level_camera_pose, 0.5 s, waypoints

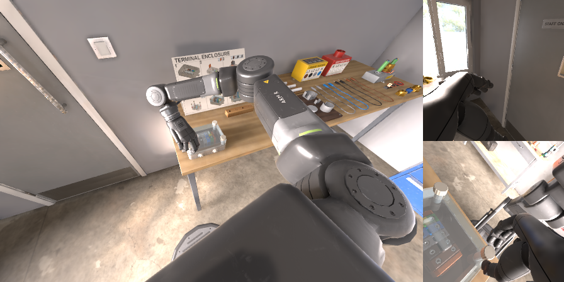R -87 466 352, 0 100 -1, 69 0 -73, 29, tips 15 25 124, 24 69 125, 7 69 125, -10 40 66, -21 39 60. L -535 108 -60, -32 66 68, 94 33 12, 96, tips 15 12 123, 21 -106 124, 4 -106 125, -13 -107 122, -28 -104 102. Base. Head -32 50. Camera 556, 0 78 63, 100 -1 0
R478617338500600499569500427029t500500500i500500500m500500500r500500500l500500500 L366527235468566568594533512096t500500500i500500500m500500500r500500500l500500500 B500500500 E500500

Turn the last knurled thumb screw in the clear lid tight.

R478617338501600500577499436030
